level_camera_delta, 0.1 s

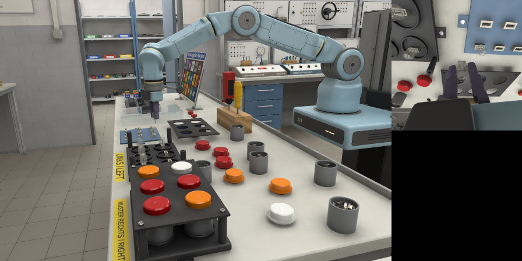R -145 233 999, 0 100 2, -50 -2 86, 18. Base. Camera 335, -1 28 96, 100 3 0

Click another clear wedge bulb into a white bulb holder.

R517499442500500500492 B500500500
